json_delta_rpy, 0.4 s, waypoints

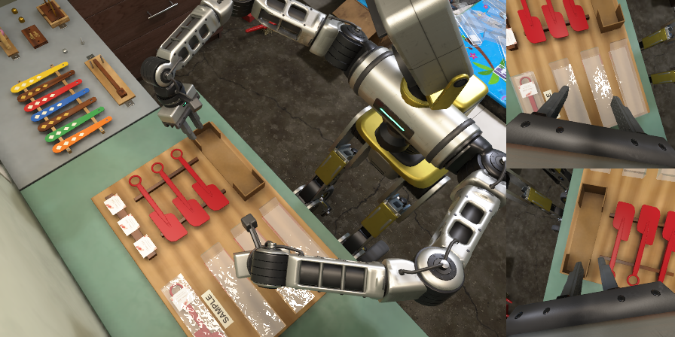R 446 -337 136, -18 32 -93, 88 48 -1, 28. L 526 44 161, -17 -31 -94, -88 47 0, 78. Base. Camera 713 214 1065, -31 -35 -88, -80 60 4

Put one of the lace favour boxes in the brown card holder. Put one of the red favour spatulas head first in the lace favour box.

{"right": {"position": {"x": 52.7, "y": 3.4, "z": -42.0}, "rotation": {"roll": 7.3, "pitch": 3.8, "yaw": -24.7}}, "left": {"position": {"x": 52.5, "y": 32.9, "z": -65.6}, "rotation": {"roll": -7.9, "pitch": 4.0, "yaw": 27.1}}, "base": {"forward": 0.0, "left": -0.1, "turn_left": 0.0}}
